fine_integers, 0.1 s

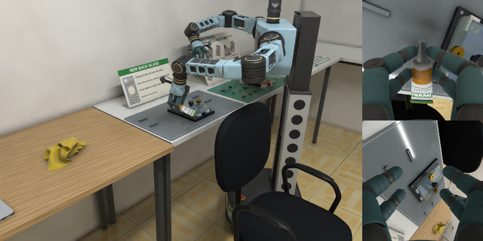R 396 -85 181, -34 62 -70, -37 60 71, 52, tips 18 -34 131, 19 34 131, -19 34 131, -19 -34 131. L 491 315 93, 15 -30 -94, -29 -93 24, 10, tips 18 12 130, 19 -14 131, -19 -22 131, -19 20 130. Base. Camera 301 1733 685, 11 -90 -43, -99 -12 0
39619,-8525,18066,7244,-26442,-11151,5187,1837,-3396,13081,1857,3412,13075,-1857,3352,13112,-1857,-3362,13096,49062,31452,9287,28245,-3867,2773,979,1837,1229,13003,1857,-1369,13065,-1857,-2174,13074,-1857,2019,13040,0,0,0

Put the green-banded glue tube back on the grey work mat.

39609,-8552,18065,7245,-26437,-11157,5222,1838,-3419,13083,1857,3450,13079,-1857,3391,13116,-1857,-3401,13099,49579,36857,8684,28869,-5668,2748,0,1836,418,12656,1857,97,12379,-1857,-681,12612,-1857,527,12522,13,8,0
